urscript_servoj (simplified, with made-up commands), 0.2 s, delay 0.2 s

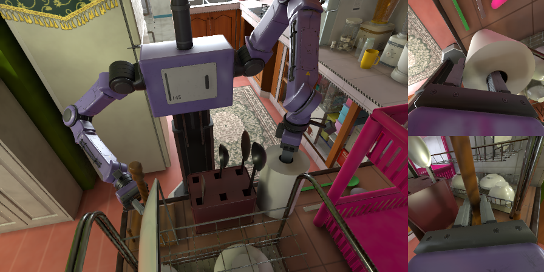R joints 159 123 -12 123 1 -3 42, 490 -198 130, 80 59 -12, 59 -80 4, 22. L joints 161 18 8 116 -10 -58 -91, 449 254 234, -1 1 -100, 81 -58 -1, 48. Torso joints 825. Camera 889 -54 772, -74 8 -67, 17 98 -6
right: servoj([2.7798, 2.1416, -0.2142, 2.1464, 0.0256, -0.0603, 0.7328])
right: rq_move(196)
left: servoj([2.8042, 0.3056, 0.1351, 2.0255, -0.1827, -1.0075, -1.5862])
left: rq_move(124)
set_torso([0.825])

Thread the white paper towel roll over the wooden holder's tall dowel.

right: servoj([2.7283, 2.1821, -0.1730, 2.2058, -0.0482, -0.0252, 0.6495])
right: rq_move(207)
left: servoj([2.8502, 0.3187, 0.1390, 2.0153, -0.1493, -1.0692, -1.5799])
left: rq_move(135)
